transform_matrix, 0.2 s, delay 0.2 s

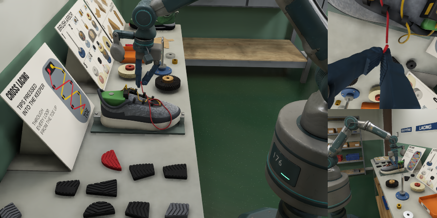R 572 -326 957, 6 -8 -99, 93 -36 8, 2. Base. Camera 849 650 1502, -29 -79 -54, -94 34 2
matrix: 0.362 0.930 0.059 0.572 0.931 -0.357 -0.081 -0.326 -0.054 0.084 -0.995 0.957; gripper: 0.002
base: 0.000 0.000 0.000

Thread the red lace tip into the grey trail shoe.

matrix: 0.354 0.933 0.059 0.565 0.935 -0.354 -0.011 -0.347 0.011 0.059 -0.998 0.991; gripper: 0.000
